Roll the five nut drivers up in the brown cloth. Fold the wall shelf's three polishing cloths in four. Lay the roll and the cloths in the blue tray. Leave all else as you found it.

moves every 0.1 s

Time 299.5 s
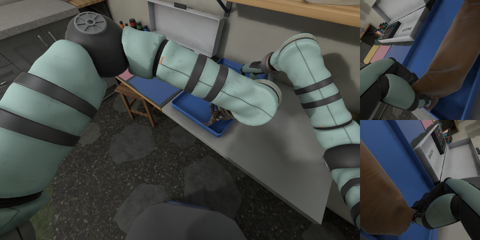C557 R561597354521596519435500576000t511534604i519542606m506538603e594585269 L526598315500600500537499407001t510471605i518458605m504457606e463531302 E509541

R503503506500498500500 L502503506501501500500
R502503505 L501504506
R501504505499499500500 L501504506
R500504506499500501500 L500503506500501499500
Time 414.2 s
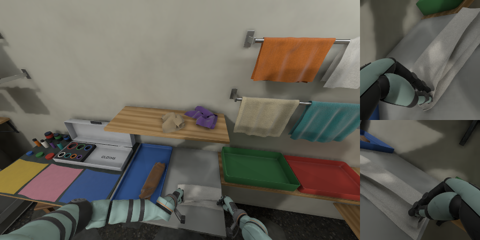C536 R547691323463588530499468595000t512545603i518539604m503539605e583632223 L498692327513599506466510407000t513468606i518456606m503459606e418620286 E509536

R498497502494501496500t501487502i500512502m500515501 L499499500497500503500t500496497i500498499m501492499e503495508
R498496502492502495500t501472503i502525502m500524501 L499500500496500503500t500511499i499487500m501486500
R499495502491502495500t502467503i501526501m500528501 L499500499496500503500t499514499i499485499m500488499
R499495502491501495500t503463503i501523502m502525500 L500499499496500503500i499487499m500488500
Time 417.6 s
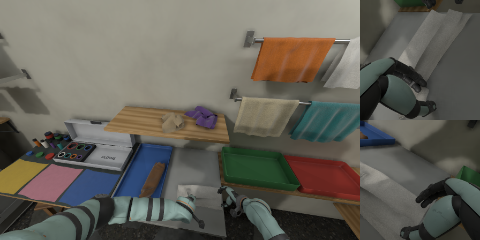C536 R550684326458590507499491600046t513510604i518568605m504569605e583632230 L510692317496599490465489407026t513480604i518441605m504441605e434621290 E509536

R499498499 L500498499
hold
hold
hold
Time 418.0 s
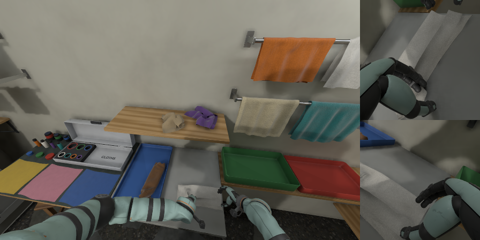C536 R550684326458590507499491600046t513510604i518568605m504569605e583632229 L510692317496599490465489407026t513480604i518441605m504441605e434621290 E509536

L498494499501500499500t500504500i500496500m500496500
L496489498503500498500
L494487496504500497500t500503500
L491486496504501496500
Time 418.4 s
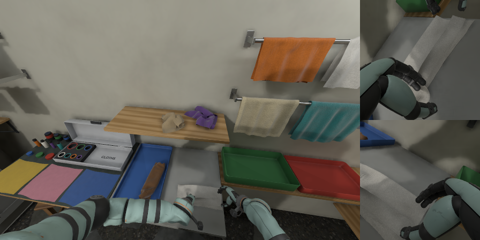C536 R550684326458590507499491600046t513510604i518568605m504569605e583632229 L509688316499600494465494407033t513484604i518438605m504438605e430621289 E509536

L488487498504502493500e476495501
L485489499504503489500e470492501
L483491500504504487500
L481492500504504488500
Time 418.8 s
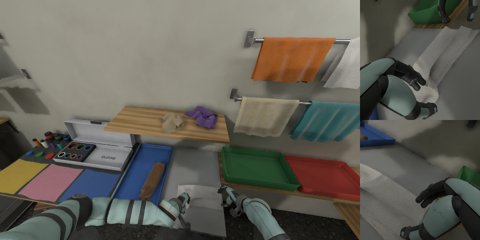C536 R550684326458590507499491600046t513510604i518568605m504569605e583632229 L504684317513599500461505408034t513484604i518437605m504437605e417618289 E509536

L481494499504503489500
L482496500503503490500
L486498500502503492500
L490499500502502494500
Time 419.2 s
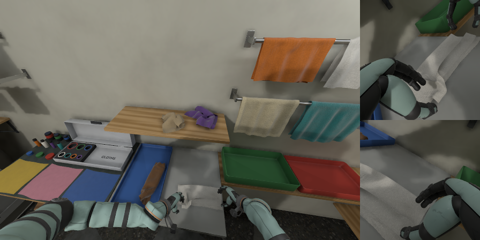C536 R550684326458590507499491600046t513510604i518568605m504569605e583632230 L496682317529596503458516411034t513484604i518437605m504437605e406616285 E509536

L494498499
L498498499
L500499499500500499500
hold
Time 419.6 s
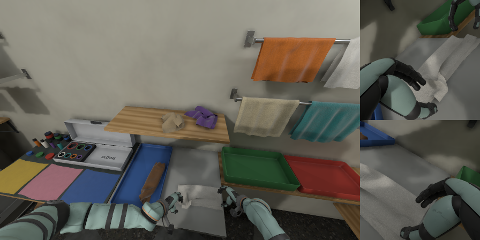C536 R550684326458590507499491600046t513510604i518568605m504569605e583632230 L495682317531595504458517411034t513484604i518437605m504437605e404615283 E509536

hold
R498498499499500499500
R496499500497501496500
R494499500496502493500
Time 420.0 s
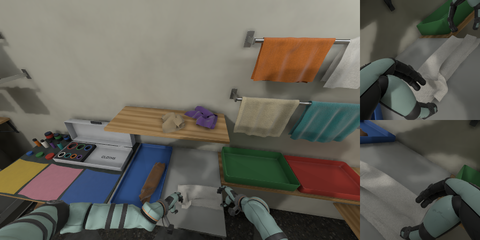C536 R549685326462592505500494600046t513510604i518568605m504569605e581633230 L495682317531595504458518411034t513484604i518437605m504437605e404615283 E509536

R492500500494502492500
R491502501493502490500
R491503501493502488500
R491503501493502488500e485502513
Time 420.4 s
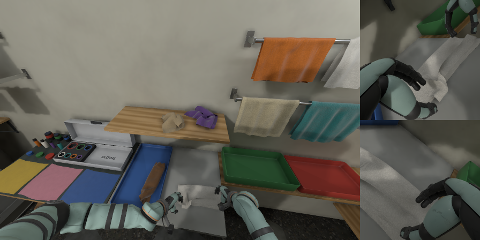C536 R546686327477597496503505600046t513510604i518568605m504569605e573635233 L495682317531595504458518411034t513484604i518437605m504437605e404615283 E509536

R491505501492502489500e492499516
R491506500493502489500e494498517
R491507498493502489500e494498516
R492507495494502490500e495499512
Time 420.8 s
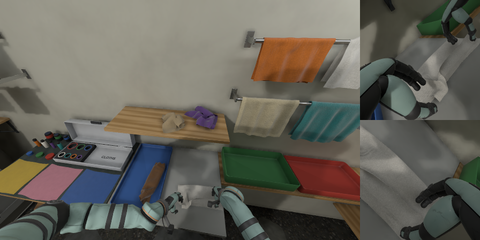C536 R542690326493599486508515599046t513510604i518568605m504569605e570634240 L495682317531595504458518411034t513484604i518437605m504437605e404615283 E509536

R494505492496501493500e497500505
R496502487498500496500e503500497
R498500484499500499500e505501491
R499499483e503502487
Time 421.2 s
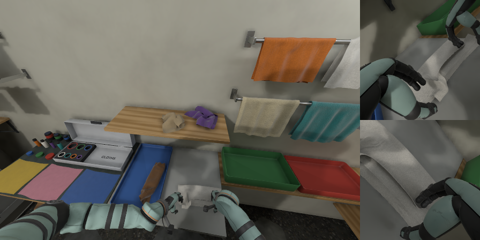C536 R541691320498598483509517598046t513510604i518568605m504569605e571634239 L495682317531595504458518411034t513484604i518437605m504437605e404615283 E509536

R499499483e502502486
R499499484
R498498485
R498498484
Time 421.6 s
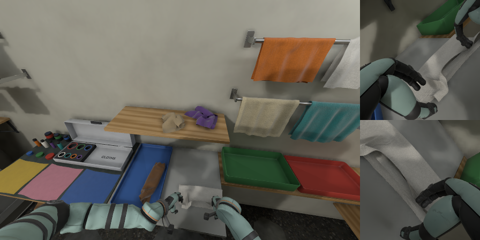C536 R540691314498598483509517598046t513510604i518568605m504569605e571635233 L495682317531595504458518411034t513484604i518437605m504437605e404615283 E509536

R498499484
R499499486
R499498487
R500498490
